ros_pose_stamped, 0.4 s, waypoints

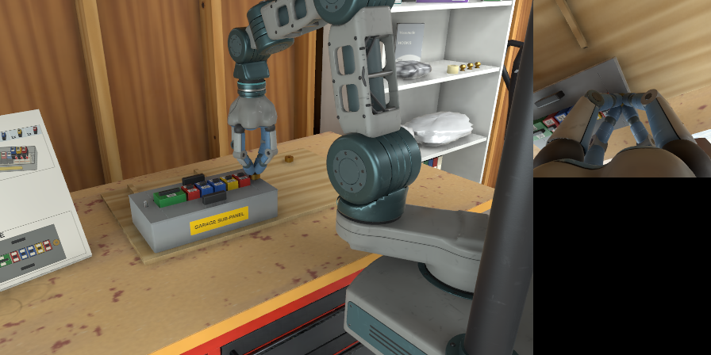R 532 93 110, 0 0 -100, -95 -31 0, 5, tips 0 -12 158, 13 0 158, 0 12 158, -13 0 158. Base. Camera -246 622 476, 75 -54 -39, -59 -81 -1
pose: {position: {x: 0.5322, y: 0.0933, z: 0.1100}, orientation: {x: 0.808, y: -0.589, z: -0.001, w: 0.002}}
gripper: {position: 0.0050}
thumb: {thumb_x: 0.0000, thumb_y: -0.0117, thumb_z: 0.1578}
index: {index_x: 0.0133, index_y: 0.0000, index_z: 0.1581}
middle: {middle_x: 0.0000, middle_y: 0.0122, middle_z: 0.1577}
ring: {ring_x: -0.0133, ring_y: 0.0000, ring_z: 0.1582}
base: {forward: 0.0000, left: 0.0000, turn_left: 0.000}

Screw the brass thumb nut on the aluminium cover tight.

pose: {position: {x: 0.5319, y: 0.0935, z: 0.1120}, orientation: {x: 0.932, y: -0.362, z: 0.001, w: 0.002}}
thumb: {thumb_x: 0.0000, thumb_y: -0.0117, thumb_z: 0.1574}
index: {index_x: 0.0106, index_y: 0.0000, index_z: 0.1568}
middle: {middle_x: 0.0000, middle_y: 0.0123, middle_z: 0.1574}
ring: {ring_x: -0.0111, ring_y: 0.0000, ring_z: 0.1572}
base: {forward: 0.0004, left: 0.0000, turn_left: 0.000}
